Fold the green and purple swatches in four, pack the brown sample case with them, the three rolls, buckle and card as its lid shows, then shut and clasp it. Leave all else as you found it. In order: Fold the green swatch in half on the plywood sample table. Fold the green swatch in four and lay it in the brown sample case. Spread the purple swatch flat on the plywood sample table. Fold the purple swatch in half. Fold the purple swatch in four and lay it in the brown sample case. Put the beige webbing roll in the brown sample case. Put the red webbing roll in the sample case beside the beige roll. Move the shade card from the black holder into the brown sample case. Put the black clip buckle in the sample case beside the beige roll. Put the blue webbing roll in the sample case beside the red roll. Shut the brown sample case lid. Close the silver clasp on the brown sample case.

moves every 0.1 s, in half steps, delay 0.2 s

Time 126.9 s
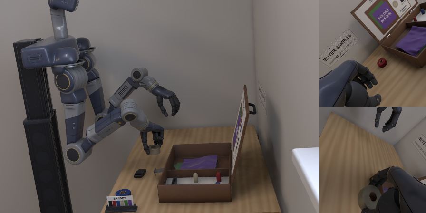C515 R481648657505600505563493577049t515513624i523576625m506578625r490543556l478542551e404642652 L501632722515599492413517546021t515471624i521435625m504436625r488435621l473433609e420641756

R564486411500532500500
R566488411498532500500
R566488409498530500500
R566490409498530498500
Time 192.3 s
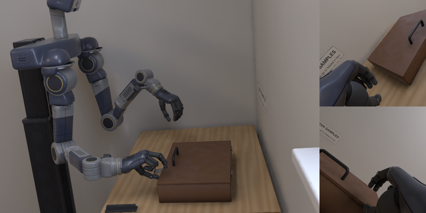C515 R486649596576564506564423505036t515522624i524573625m506573626r490540566l479539559e390641652 L503632701513599489422517560021t515471624i521435625m504436625r488435621l473433609e429640749

R469500507
hold
hold
R500500500
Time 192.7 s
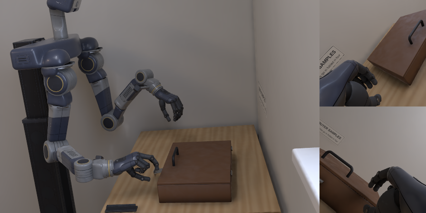C515 R479650598576564506564423505038t514521624i524573625m506573626r490540566l479539559e382640654 L503632701513599489422517560021t515471624i521435625m504436625r488435621l473433609e429641749

R497500506500498498500t501495500i500505500m500505499
R497500536500492496500t501487500i500513500m500513499
R498500570502486496500t500479500i500520500m500521500
R499500586502484496500t500479500i500518500m500520500
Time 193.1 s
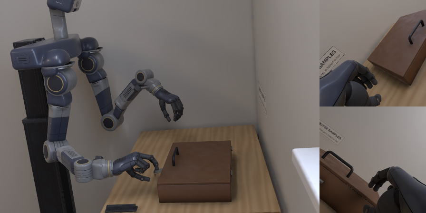C515 R479650598577564507564423506040t515520624i524574625m506574625r490540566l479539559e382640654 L503632701513599489422517560021t515471624i521435625m504436625r488435621l473433609e429641749

R500502588501484494500i500512500
R501502586501484494500t500494500m500505500
R499502586503482494500
R499502586503482494500
